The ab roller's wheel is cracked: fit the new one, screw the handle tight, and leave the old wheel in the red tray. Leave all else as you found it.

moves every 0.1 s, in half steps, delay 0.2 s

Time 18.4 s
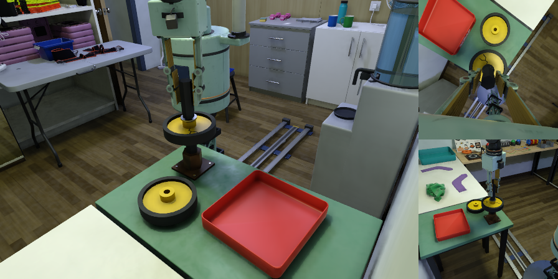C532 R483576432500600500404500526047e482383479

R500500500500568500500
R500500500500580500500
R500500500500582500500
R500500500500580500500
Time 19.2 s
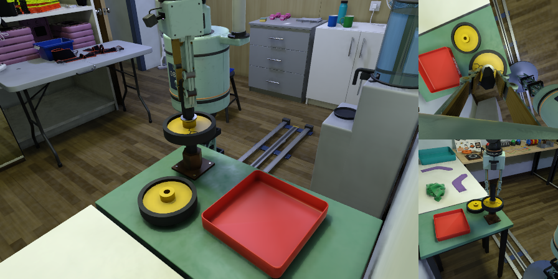C532 R483576432500600500476500597047e482383479

R500500500500580500500
R502500501500580500500
R502500501500580500500
R500500500500580500500
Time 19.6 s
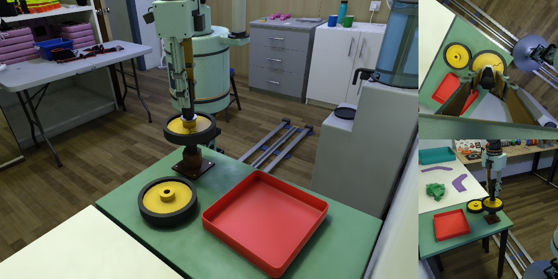C532 R483576432500600500537500593047e482383479

R498500499500580500500
R500500500500580500500
R500500500500580500500
R500500500500580500500
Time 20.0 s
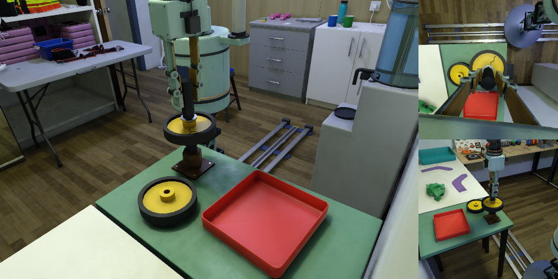C532 R483576432500600500584500554047e482383479

R500500500500580500500
R500500500500580500500
R500500500501580498500
R500500500501580498500
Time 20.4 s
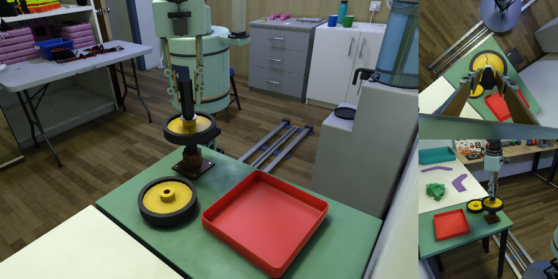C532 R483576432500600500600500503047e482383479

R500500500500580500500
R500500500500580500500
R500500500500580500500
R500500500500580500500
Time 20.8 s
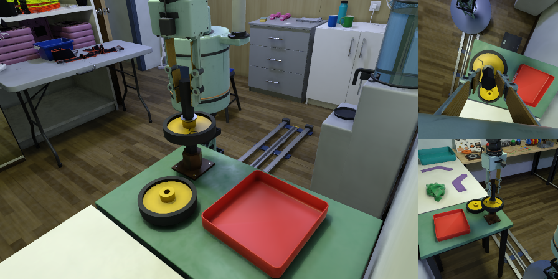C532 R483576432500600500579500438047e482383479

R503500499500580500500
R500500500500580500500
R500500500500580500500
R500500500500580500500
